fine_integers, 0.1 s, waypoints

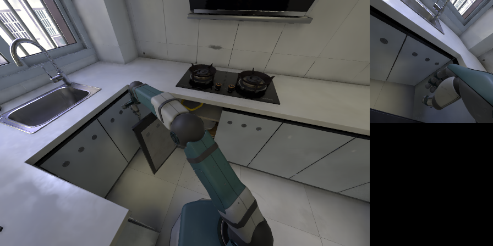R 566 532 758, -4 -4 -100, 70 71 -5, 18, tips 15 30 125, 24 63 126, 7 64 125. Base. Head 6 46. Camera 20 181 1272, 69 7 -72, 10 -100 0
56637,53203,75846,-11824,-28903,808,1821,1490,3024,12459,2358,6331,12571,658,6358,12543,0,0,0,987,8002

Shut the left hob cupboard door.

55725,51694,73054,-11816,-28877,880,1886,1501,3012,12460,2396,6280,12555,662,6330,12560,-2,0,-1,967,8003
